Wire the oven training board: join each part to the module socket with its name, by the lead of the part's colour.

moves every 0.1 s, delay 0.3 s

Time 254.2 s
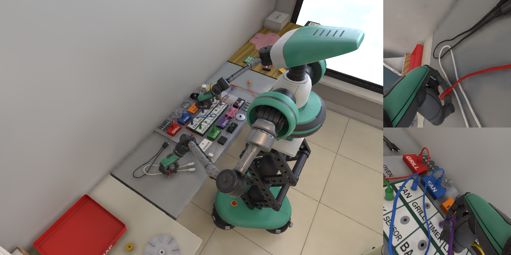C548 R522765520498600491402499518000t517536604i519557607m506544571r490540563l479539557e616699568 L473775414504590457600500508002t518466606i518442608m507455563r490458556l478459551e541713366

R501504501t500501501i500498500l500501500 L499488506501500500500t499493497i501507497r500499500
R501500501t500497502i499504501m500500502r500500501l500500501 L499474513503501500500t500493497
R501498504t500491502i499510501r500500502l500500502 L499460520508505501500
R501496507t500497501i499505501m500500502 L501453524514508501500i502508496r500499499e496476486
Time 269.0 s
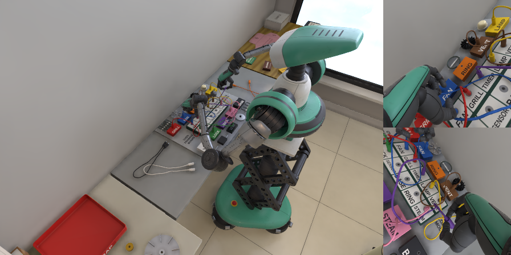C548 R557747543524596484404526510002t518535606i518558608m507545562r490544556l478542551e649683577 L504749503509600505553499415014t517473607i517432608m506457574r490460566l479460559e528723398

R491497449482496503500t501508496i502491495e485509498 L501501471503490483500
R493498449482497504500t501507497i501492496 L505504467502490482500
R494499452482498505500t501509496i501491495 L506505462500490482500
R496502456481498506500t501510495i501490494 L507507458499490482500
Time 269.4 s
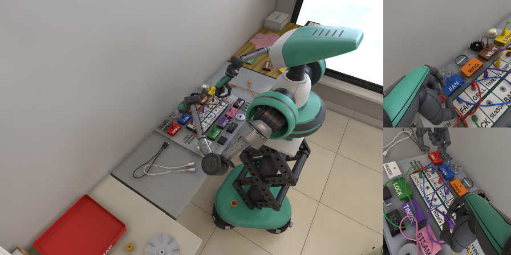C548 R553746521523589462403524497002t518535606i519558608m507545562r490544556l478542551e642687576 L502744493529595512563491423014t517473607i517432608m506457574r490460566l478461559e529721389

R498510465481498507500t502512494i502488493 L508508454497491482500
R500520473482499507500t501510495i502490494 L508508451496491483500
R501528483482499507500t501508496i501491495 L508508449494491484500
R502531490483499508500t501507497i501493496 L508509449493491485500
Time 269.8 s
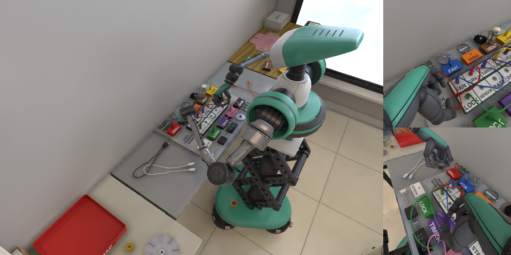C548 R550746502518579441402514488001t518535606i519558608m507545562r490544556l478542551e639694575 L505747476549585517569473433014t517473607i517432608m506457574r490460566l478461559e534717375

R502528497489499506500t501508496i502492496 L508509450491491485500
R501521500495500503500t501510495i502491495 L507508452490490487500
R500511500t501512494i501489494 L506507455488490488500
Rt500508497i500493497 L505507457487490490500
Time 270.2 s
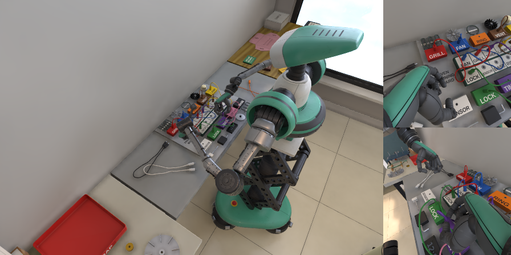C548 R550756497512566426401502485002t518534606i519557608m507545562r490544556l478542551e641702572 L508749458563576518570456443014t517473607i517432608m506457574r490460566l478461559e539710364

L503507461485490492500
L502506464484490493500
L501505469483489495500
L499505473483489496500
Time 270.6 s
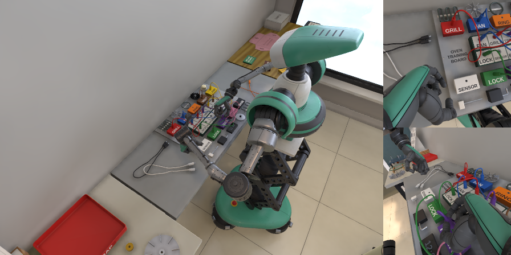C548 R550760497512565425401501485002t517535606i518558608m507545562r490544556l478542551e642706570 L510752438572568516568436465014t517473607i517432608m506457574r490460566l478461559e546702355

L498504478483489498500
L497503481483488499500
L497502484483488501500
L497502486484488501500
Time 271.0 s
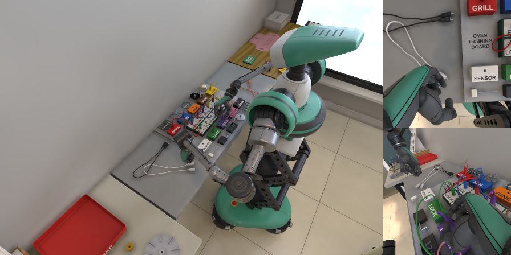C548 R550760497512565425401501485002t517535606i518558608m507545562r490544556l478542551e642706570 L510754428574567512568427488014t517473607i517432608m506457574r490460566l478461559e547699353

L497501489484488502500
L496501491484487503500
L496500493484487504500
L495500494485487504500e480473506
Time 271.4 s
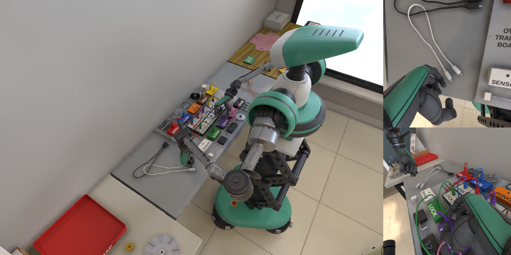C548 R550760497512565425401501485002t517535606i518558608m507545562r490544556l478542551e643706570 L509755422571570509568429517014t517473607i517432608m506457574r490460566l478461559e544695353

L496500496488489503500
L497500497490490503500
L497500498491491504500
L496499499489489505500
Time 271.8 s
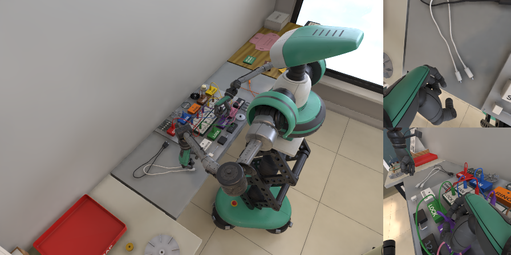C548 R550760497512565425401501485002t517535606i518558608m507545562r490544556l478542551e643706570 L507755419565576506566440546014t517473607i517432608m506457574r490460566l478461559e535684356

L497500501488487505500e499536509
L497499501487486506500e495526512
L497499502487486506500e492516512
L497499503487486506500e491513512
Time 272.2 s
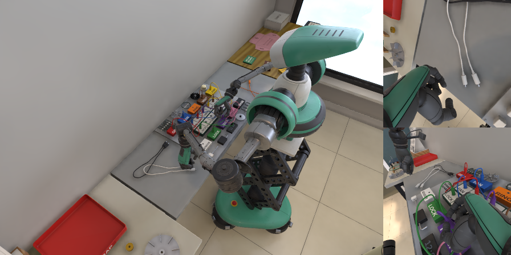C548 R550760497512565425401501485002t517535606i518558608m507545562r490544556l478542551e642706570 L505755419560580505561450561014t517473607i517432608m506457574r490460566l478461559e534686358

L498501503488486507500e487505514
L498503502488485507500e485495512
L499506502488485507500e483490513
L498510502489485508500e484493515
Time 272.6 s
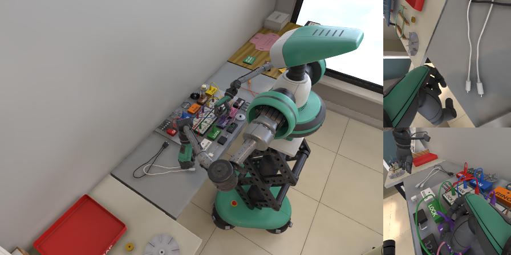C548 R550760497512565425401501485002t517535606i518558608m507545562r490544556l478542551e642706570 L503756420551586501549470582014t517473607i517432608m506457574r490460566l478461559e530694364

L499514502489485508500e485496516
L500519502490485508500e487502517
L500522502491486508500e490506516
L500522502494490506500e494509513
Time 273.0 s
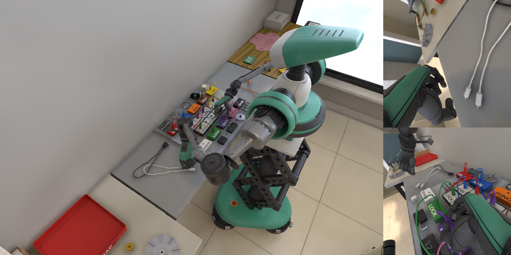C548 R550760497512565425401501485002t517535606i518558608m507545562r490544556l478542551e642706570 L502760420541591497533488594014t517473607i517432608m506457574r490460566l478461559e523692370

L500518501496494503500
L501511500
hold
L500500500
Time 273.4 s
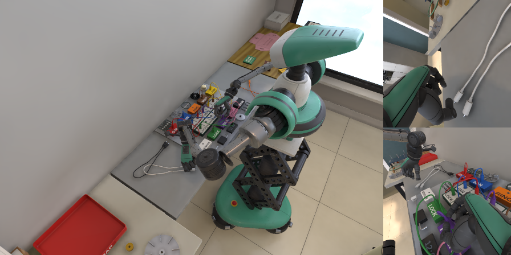C548 R550760497512565425401501485002t517535606i518558608m507545562r490544556l478542551e643706570 L502767421534594494520499598014t517473607i517432608m506457574r490460566l478461559e521694375

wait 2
R505504495
R510508491t501507497
R509510492i501493497
R504509497t501506497i501494497
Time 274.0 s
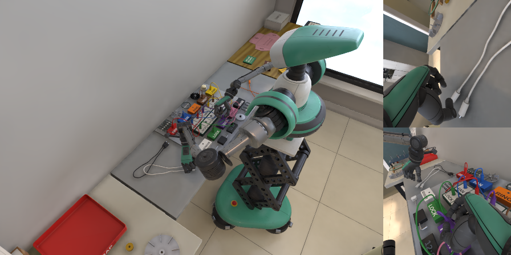C548 R550760497512565425401501485002t517535606i518558608m507545562r490544556l478542551e642706570 L502769421534594493518500598014t517473607i517432608m506457574r490460566l478461559e520695376

R500507499
R498504501
R493501508e496500501
R488500515e494500500
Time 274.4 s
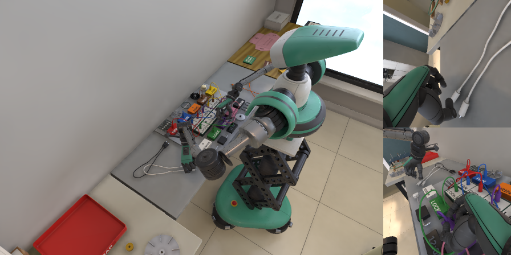C548 R553763494512565425401501485002t517534606i518558608m507545562r490544556l478542551e644707569 L502769421534594493518500598014t517473607i517432608m506457574r490460566l478461559e520695376

R486500517t500507497i501493496e494501499
R489499513t500508497i502492496e495502499
R494499506t499507497i501493497e497501500
R500497500500500501500i501494497e500499501
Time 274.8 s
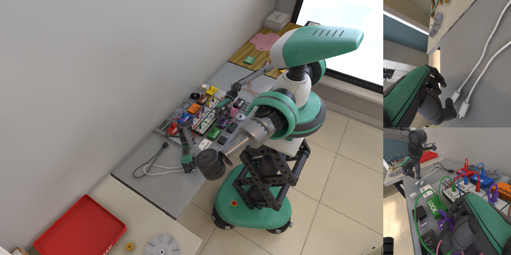C548 R550764498512565425401501485002t519534606i518558608m507545562r490544556l478542551e642708569 L502769421534594493518500598014t517473607i517432608m506457574r490460566l478461559e520695376

R506493493t500506497
R510492489
R508493491
hold
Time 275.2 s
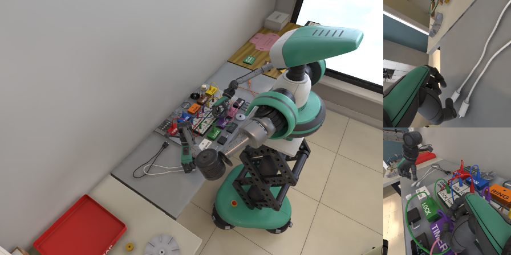C548 R548763500511565425401500485002t517534606i518558608m507545562r490544556l478542551e642707569 L502769421534594493519500598014t517473607i517432608m506457574r490460566l478461559e520695376

hold
R500500500
hold
hold
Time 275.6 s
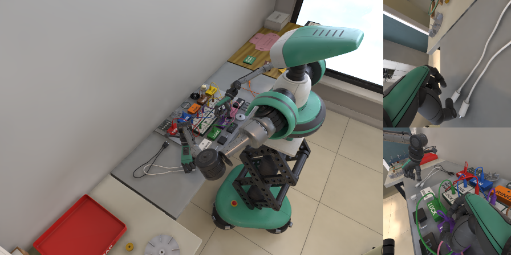C548 R551761497511565425401500485002t518534606i518558608m507545562r490544556l478542551e643706570 L502769421534594493518500598014t517473607i517432608m506457574r490460566l478461559e520695376

hold
R501500500
hold
hold
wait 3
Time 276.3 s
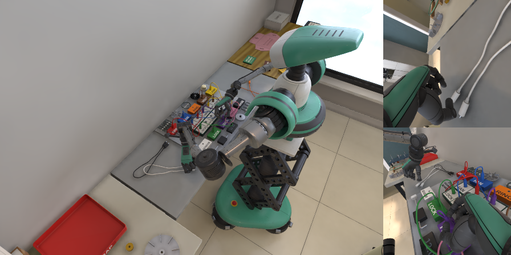C548 R551761497511565425401500485002t518534606i518558608m507545562r490544556l478542551e643706570 L502769421534594493519500598014t517473607i517432608m506457574r490460566l478461559e520695376

hold
hold
hold
hold
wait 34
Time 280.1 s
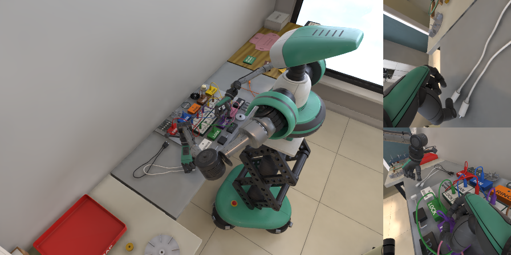C548 R551761497511565425401500485002t518534606i518558608m507545562r490544556l478542551e643706570 L502769421534594493519500598014t517473607i517432608m506457574r490460566l478461559e520695376

hold
R496503504
R492505508
R493506507
R497505503
R500504500
R502502498
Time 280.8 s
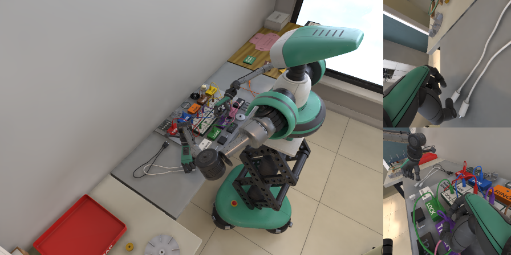C548 R549762498511565425401500485002t518534606i518558608m507545562r490544556l478542551e642707569 L502769421534594493519500598014t517473607i517432608m506457574r490460566l478461559e520695376

R508501491
R514500484
R517500481
R515499482
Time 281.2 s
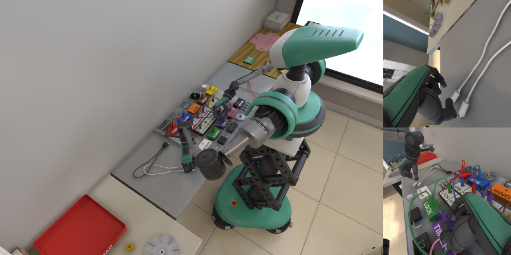C548 R549764499511565425401500485002t518534606i518558608m507545562r490544556l478542551e642708569 L502769421534594493519500598014t517473607i517432608m506457574r490460566l478461559e520695376

R508499491
R499496501
R489493513
R484491519e493496502
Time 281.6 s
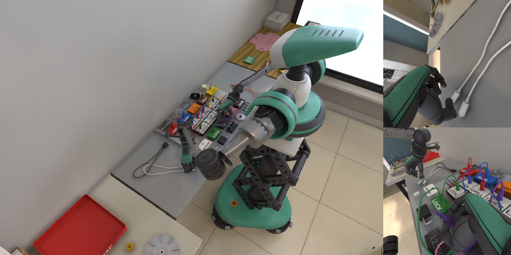C548 R555764491511565425401500485002t518534606i518558608m507545562r490544556l478542551e644708569 L502769421534594493518500598014t517473607i517432608m506457574r490460566l478461559e520695376

R487494514
R495497506
hold
hold
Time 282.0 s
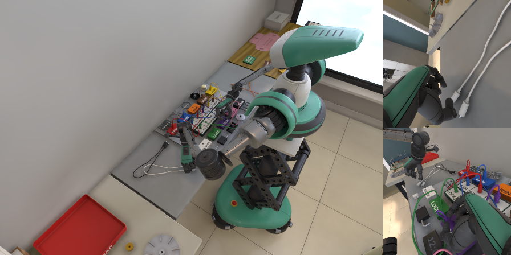C548 R552762496511565425401500485002t518534606i518558608m507545562r490544556l478542551e643707570 L502769421534594493519500598014t517473607i517432608m506457574r490460566l478461559e520695376

R500500500
hold
hold
hold
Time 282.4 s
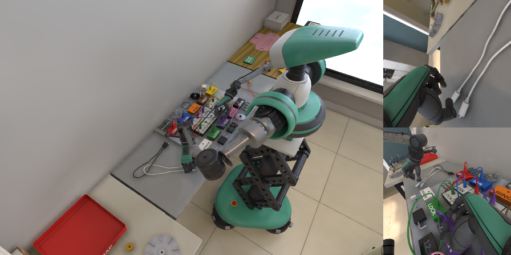C548 R550761497511565425401500485002t518534606i518558608m507545562r490544556l478542551e642706570 L502769421534594493519500598014t517473607i517432608m506457574r490460566l478461559e520695376

hold
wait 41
R502503501 L516503501
R503506502 L530507502
L530513502500501501500
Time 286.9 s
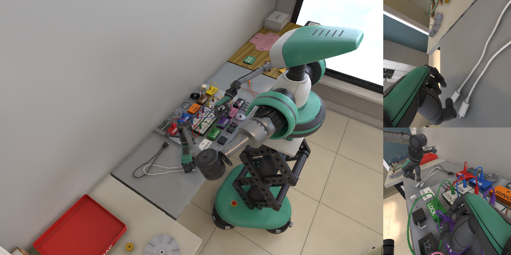C548 R550761497511565425401500485002t518534606i518558608m507545562r490544556l478542551e642706570 L502769421534594493519500598014t517473607i517432608m506457574r490460566l478461559e520695376

R501502500 L517516501
R499503499 L503515500
R498506498 L492509499
R497505498 L486504499
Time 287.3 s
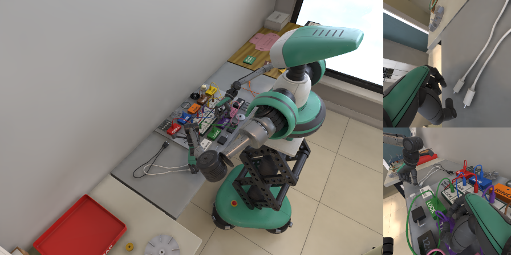C548 R551763498511565425401500485002t518534606i518558608m507545562r490544556l478542551e643707570 L511773422533594493519500598014t517473607i517432608m506457574r490460566l478461559e522696374

R498504498 L483501499
R500504501 L482500499
R501504504 L483500499
R501503507t499507497i501493496 L489502500
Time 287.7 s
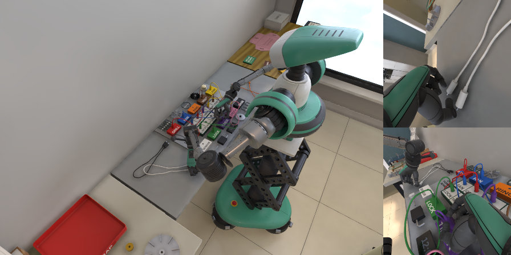C548 R550765497511565425401500485002t518534606i518558608m507545562r490544556l478542551e642708569 L507776421533594493519500598014t517473607i517432608m506457574r490460566l478461559e521698376

R500502507t500508497i502492496 L496504500500500500500
R500502505t500510496i502491495
Rt500511495i502490494 Lt501501500
Rt500511495i502489494 Lt502501500
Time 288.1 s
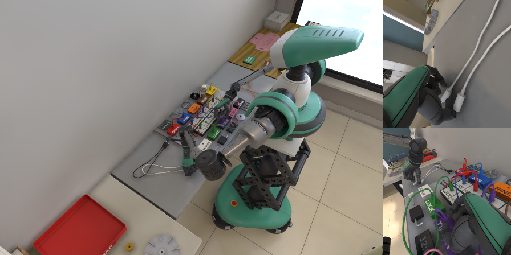C548 R550765498511565425401500485002t519534606i518557608m507545562r490544556l478542551e642709569 L503777421533594493519500598014t516473607i517432608m506457574r490460566l478461559e521698377

hold
Ri501489494
Lt502500500
hold
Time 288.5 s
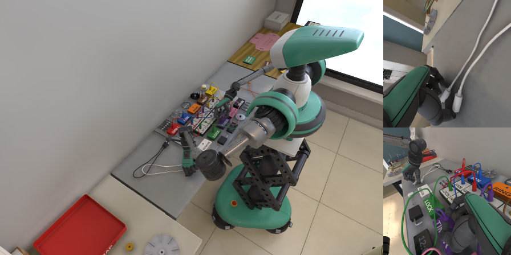C548 R550765499511565425401500485001t519535606i521557608m507545562r490544556l478542551e643709569 L503777421533594494519500598015t516474606i517432608m506457574r490460566l478461559e521699377

hold
hold
hold
hold
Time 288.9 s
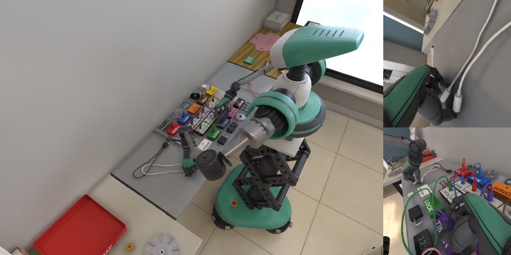C548 R550765499511565425401500485001t519535606i521557608m507545562r490544556l478542551e643709569 L503777421533594494519500598015t518474606i517432608m506457574r490460566l478461559e521699377

hold
Lt500499499
hold
Lt500499500
hold
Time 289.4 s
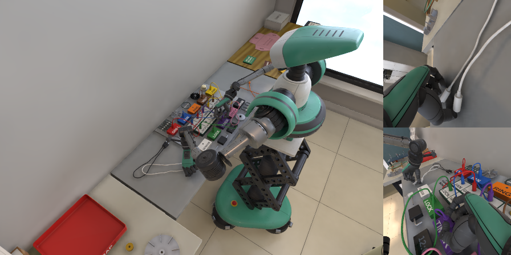C548 R550765499511565425401500485001t519535606i521557608m507545562r490544556l478542551e643709569 L503777421533594493519500598015t518474606i517432608m506457574r490460566l478461559e521699377

hold
Lt500499500
hold
Lt499500500
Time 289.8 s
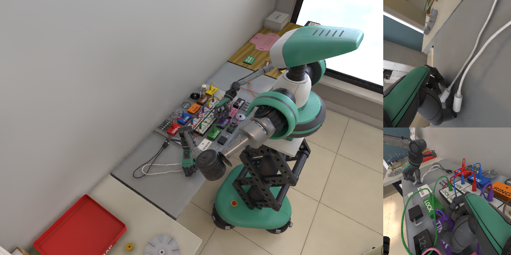C548 R550765499511565425401500485001t519535606i521557608m507545562r490544556l478542551e643709569 L503777421533594493519500598015t518474606i517432608m506457574r490460566l478461559e521699377

hold
hold
hold
hold
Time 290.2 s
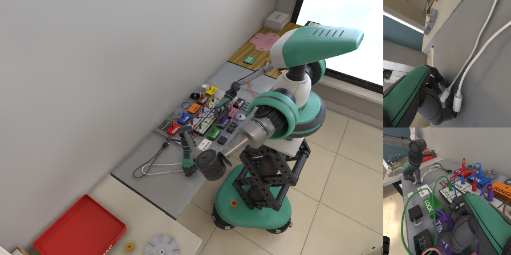C548 R550765499511565425401500485001t519535606i521557608m507545562r490544556l478542551e643709569 L503777421533594493519500598014t517473606i517432608m506457574r490460566l478461559e521699377

R501498501 L499500501t501498500i500503500
R501495501 Lt501495500i501505500
R501493499
R501492497t500508497i499492496 Li501505500
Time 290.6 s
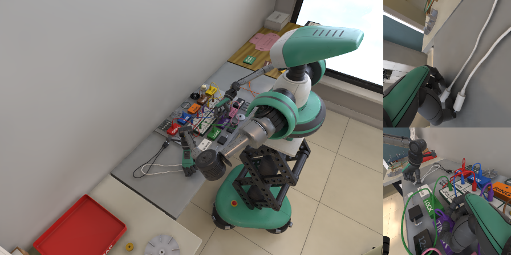C548 R550765499511565425401500485001t519535606i521557608m507545562r490544556l478542551e643708569 L503777421533594493519500598014t517474606i517432607m506457574r490460566l478461559e521699377

R501494498t500505498i499495497
R500497499i500494497 Lt500499500i500502500
L500500500t500501500
Lt500500499i500503499m500500499r500500499
